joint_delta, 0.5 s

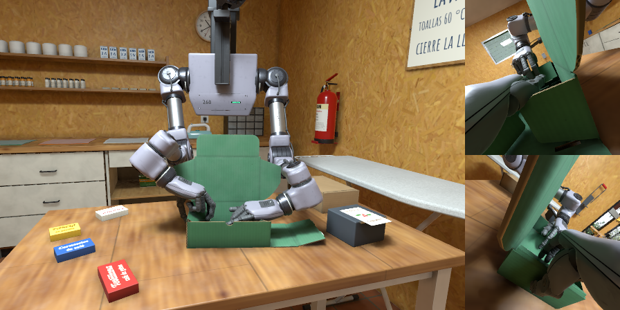R joints 26 -11 84 39 -105 -77, 512 -47 53, -1 18 -98, -6 98 18, 45, tips 15 16 124, 23 77 126, 5 77 125, -11 40 65, -27 38 59. L joints 21 2 77 66 -91 -71, 503 86 8, -8 -47 -88, -20 87 -44, 0, tips 52 -98 84, 23 -78 125, 5 -68 124, -13 -68 121, -44 -122 86. Torso joints 458. Base. Camera 1299 66 380, -98 -2 -17, -2 100 2

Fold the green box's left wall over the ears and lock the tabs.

R502497498475490499455t504543486i498479496m500482496r500502495l500500496 L493503492511504498500t501500500i500500500m500502502r500500500l500500500 B500500500
